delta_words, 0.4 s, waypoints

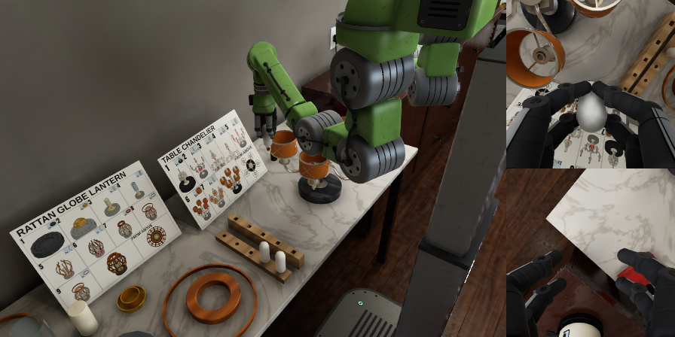R 496 577 1374, 0 100 -1, -100 0 -9, 60, tips 19 -38 147, 18 38 147, -18 38 146, -18 -38 147. L -1 596 1016, 1 100 0, -24 0 -97, 0, tips 19 8 145, 18 -7 146, -18 -8 145, -18 8 146. Base. Camera 923, -5 58 81, 100 8 0

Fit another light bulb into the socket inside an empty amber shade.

R right 0 open 1i500500500m500500500r500500500 L right 38 up 20 away 60 ccw 37t500494497i500512494m500510495r500488494 B500500500
